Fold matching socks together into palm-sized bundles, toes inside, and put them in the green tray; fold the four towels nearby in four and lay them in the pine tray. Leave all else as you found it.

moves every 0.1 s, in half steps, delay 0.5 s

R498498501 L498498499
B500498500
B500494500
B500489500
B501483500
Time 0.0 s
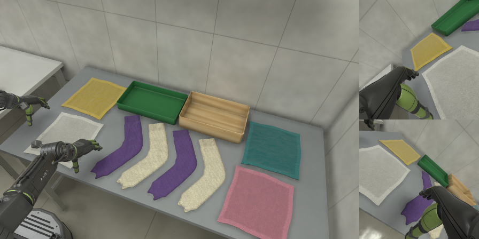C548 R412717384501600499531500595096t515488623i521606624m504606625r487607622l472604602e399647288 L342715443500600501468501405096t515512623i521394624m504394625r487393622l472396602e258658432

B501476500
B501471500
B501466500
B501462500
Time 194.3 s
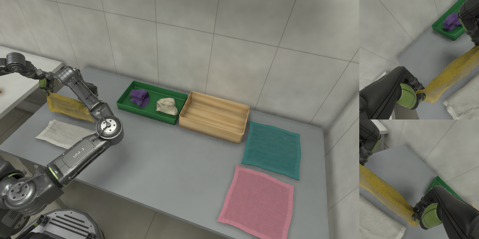C548 R396707457496598483521517596002t515529625i521547624m502547625r487547621l472549609e445673386 L348705472493598484459483410000t516467624i521452625m503455624r487453622l472451609e268669437

R499498496 L497496497
R496498495 L494496493 B502499500
R493498491 L491498492 B504497500
R491498490 L489498491 B506496500
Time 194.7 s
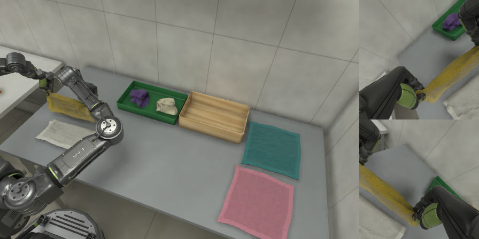C548 R396707457496598483521517596002t515529625i521547624m502547625r487547621l472549609e445673386 L348705472493598484459483410000t516467624i521452625m503455624r487453622l472451609e268669437

R488500487 L486498487 B508495500
R483498484 L483498484 B510494500
R480498481 L481498483 B511492500
R479498479 L478498481 B512492500
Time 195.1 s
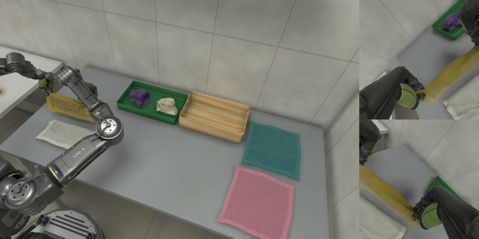C548 R396707456496599483521517596002t515529625i521547624m502547625r487547621l472549609e445673386 L347705472493598484459483410000t516467624i521452625m503455624r487453622l472451609e268668437

R479498479 L477496479 B512492500
R477498479 L475496478 B512492500
R475498478 L475498478 B513491500
R477496477 L477498477 B513492500
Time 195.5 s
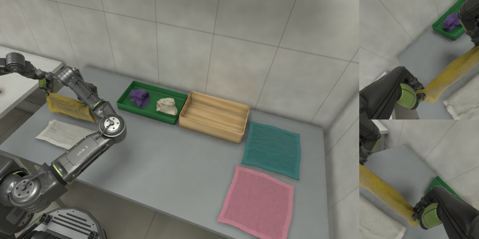C548 R396707457496599483521517596002t515529625i521547624m502547625r487547621l472549609e448673389 L348705472493598484459483410000t516467624i521452625m503455624r487453622l472451609e268669438

R480498481e493490504 L480498481 B512492500
R481498483 L481498483 B511493500
R482498482 L481496483 B510493501
R485498484 L483496484 B508494500
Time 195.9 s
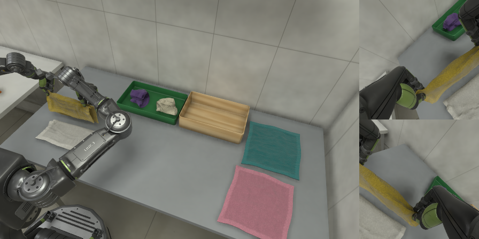C548 R396707457496599483521517596002t515529625i521547624m502547625r487547621l472549609e452673393 L348705472493599484459483410000t516467624i521452625m503455624r487453622l472451609e267669440

R488498487 L487498489 B506495500
R493498490 L491498490 B505497500
R496498493
R497498497 L497498497 B501500500
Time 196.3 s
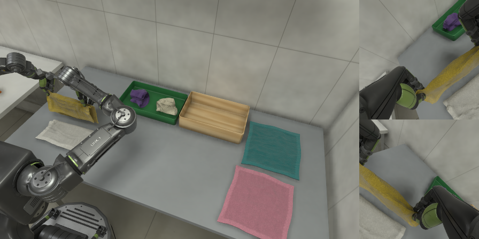C548 R396707457496599484521517596002t515529625i521547624m502547625r487547621l472549609e456671398 L348705473493599484460483410000t516467624i521452625m503455624r487453622l472451609e267670442

hold
R501498498499500498500
hold
hold
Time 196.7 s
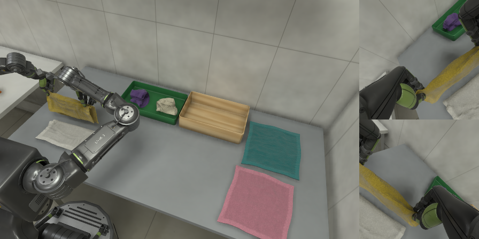C548 R397707457496599484521517596002t515529625i521547624m502547625r487547621l472549609e458671401 L348705472493598484460483410000t516467624i521452625m503455624r487453622l472451609e267670443

R501498498
hold
hold
hold
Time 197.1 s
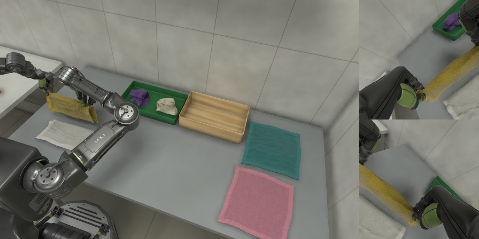C548 R396707457496599483521517596002t515529625i521547624m502547625r487547621l472549609e458671401 L347705472493598484460483410000t516467624i521452625m503455624r487453622l472451609e267670443

hold
hold
hold
hold
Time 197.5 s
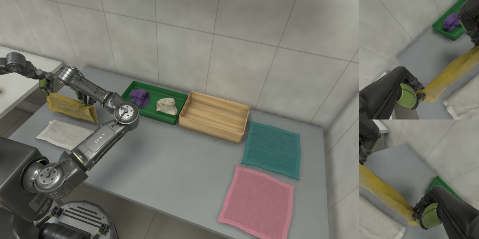C548 R396707457497599483521517596002t515529625i521547624m502547625r487547621l472549609e458671401 L348705472493598484460483410000t516467624i521452625m503455624r487453622l472451609e267670443

hold
hold
R501512496496500501500 L501512496497500503500
R500528494490500503500 L501528496491500505500
